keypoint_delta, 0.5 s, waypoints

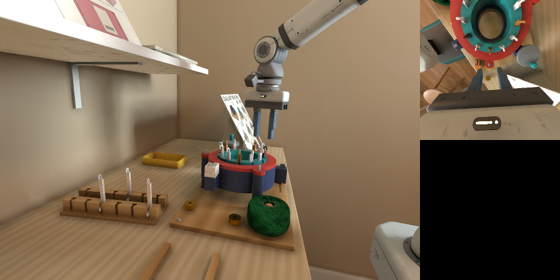R 159 118 635, 0 100 0, -79 0 61, 33. Base. Camera 1060, 1 22 98, 100 -3 0

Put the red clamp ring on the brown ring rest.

R501547498501501500501501500
